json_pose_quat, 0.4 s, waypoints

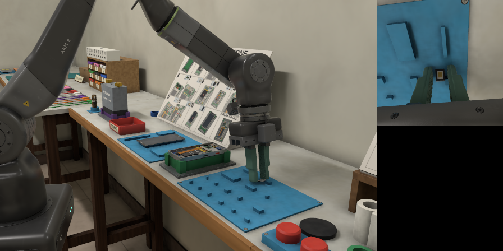R 599 -66 16, 7 -17 -98, 93 37 0, 20. Camera 340 -779 333, 14 95 -27, 99 -14 0
{"arm": {"position": [0.599, -0.066, 0.016], "rotation": [0.075, 0.557, 0.825, -0.051], "gripper": 0.020}}

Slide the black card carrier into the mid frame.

{"arm": {"position": [0.599, -0.066, 0.015], "rotation": [0.075, 0.557, 0.825, -0.052], "gripper": 0.006}}
